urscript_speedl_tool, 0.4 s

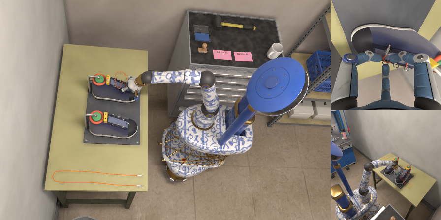R 71 1814 1022, -39 90 21, -83 -44 34, 19, tips 0 -18 133, 15 9 132, -15 8 133. Base. Camera 1962, 15 89 44, 99 -17 0

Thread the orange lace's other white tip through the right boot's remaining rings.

speedl(in_tool([0.013, -0.007, 0.005, -0.15, 0.03, -1.75]), a=5)
rq_move(220)
set_thumb([0.000, 0.000, 0.000])
set_index([0.000, 0.000, 0.000])
set_middle([0.000, 0.000, 0.000])
set_base([0.000, 0.000, 0.000])
